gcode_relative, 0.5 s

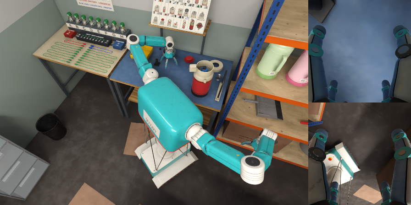R 336 -499 822, 0 -1 -100, -95 -30 0, 126, tips 0 -72 124, 72 0 123, 0 73 123, -73 0 123. L 370 453 829, -1 0 -100, 84 54 -1, 126, tips 0 75 122, 75 0 122, 0 -74 122, -75 0 122. Base. Camera -360 -549 2019, 27 50 -82, 83 -55 -6

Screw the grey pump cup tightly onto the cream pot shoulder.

T2 G91 G1 X43.3 Y58.3 Z-0.3
